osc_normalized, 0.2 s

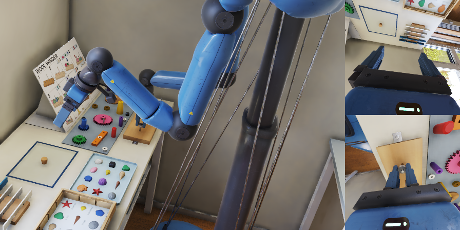R 348 -232 61, 1 0 -100, 100 0 1, 21. L 482 285 356, 43 0 -90, 0 100 0, 94. Base. Camera 31 1371 1071, 10 -86 -50, -97 -20 15

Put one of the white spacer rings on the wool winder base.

[0.000, 0.000, -0.088, 0.000, 0.000, 0.000, 1.00, 0.000, 0.000, 0.000, 0.000, 0.000, 0.000, -1.00, 0.000, 0.000, 0.000]
